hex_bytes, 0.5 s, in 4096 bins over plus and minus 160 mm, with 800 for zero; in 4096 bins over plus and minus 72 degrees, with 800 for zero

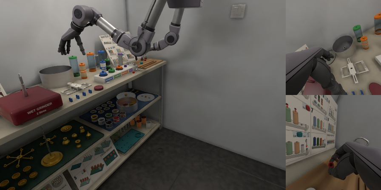R -70 384 1645, -8 95 30, 20 -28 94, 4, tips 14 33 124, 22 60 126, 5 44 64, -12 42 57, -27 39 52. L -386 187 986, 0 100 0, 94 0 -34, 96, tips 15 12 123, 26 -105 124, 5 -106 125, -16 -106 122, -40 -102 103. Base. Camera 1252, -1 42 91, 100 3 0

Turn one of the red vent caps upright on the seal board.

5438167C68225385AEFFF7FD7CE8128068378138008008007FF80B7F4800800800800800800800800800000800800800800800800800800800800800800800800800800800800
